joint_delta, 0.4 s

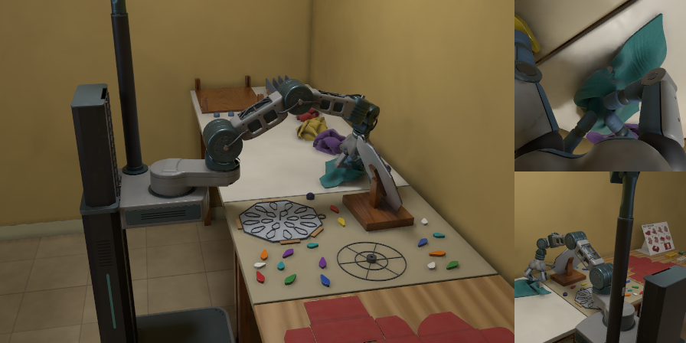R joints 12 -14 54 61 -36 59 -72, 717 110 40, 1 31 -95, -29 91 29, 127, tips 0 -126 136, 21 0 125, 0 21 125, -21 0 125. Torso joints 575. Base. Camera 22 -1645 884, 17 89 -42, 98 -19 0

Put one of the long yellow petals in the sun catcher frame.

R560432445614506479389499t500501500i500500500m500500500r500500500 B500500500
